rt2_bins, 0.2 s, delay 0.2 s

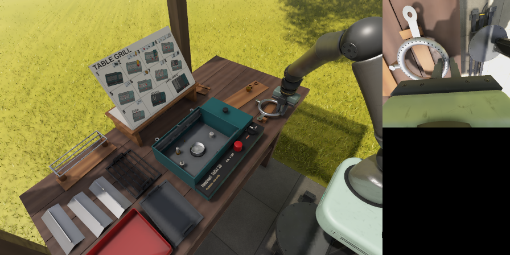R 455 -179 34, 0 0 -100, -100 4 0, 17. Base. Camera 258 635 775, 48 -46 -75, -74 -67 -7

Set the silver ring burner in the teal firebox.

0 128 129 145 128 128 128 254 128 128 128
